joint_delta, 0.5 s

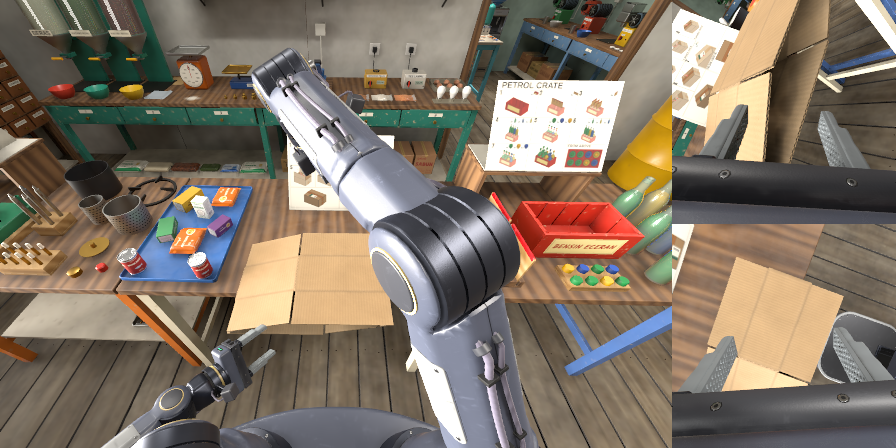R joints -57 47 -35 50 -15 100 92, 496 -4 1255, 15 -35 -92, -91 -41 0, 90. L joints 112 88 51 134 -38 5 -157, 338 185 875, 73 -63 -28, -53 -25 -81, 65. Torso joints 577. Base. Head 0 45. Camera 53 2 1593, 71 0 -71, 0 -100 0

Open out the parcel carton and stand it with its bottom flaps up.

L377490509474525425545500 B500500500
